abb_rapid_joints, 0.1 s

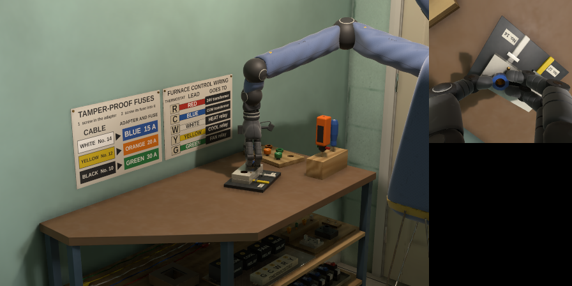R joints 104 11 -107 94 -74 12 32, 757 83 51, 0 0 -100, -77 64 0, 21, tips 0 -25 159, 15 19 160, -15 18 159. Torso joints 636. Camera -669 1781 808, 66 -69 -29, -73 -69 -1
MoveAbsJ [103.7,11.4,-107.3,93.9,-74.5,12.1,31.6], vmax, fine, tool0;
g_MoveTo 21.1;
Set_thumb [0.0,-25.0,158.8];
Set_index [15.2,18.9,159.7];
Set_middle [-15.2,18.4,159.0];
Set_torso [636.5];

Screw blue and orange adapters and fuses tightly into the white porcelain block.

MoveAbsJ [102.3,11.3,-105.3,93.2,-76.7,11.4,56.0], vmax, fine, tool0;
g_MoveTo 6.4;
Set_thumb [0.0,-18.4,156.4];
Set_index [15.2,15.7,158.5];
Set_middle [-15.2,14.8,157.0];
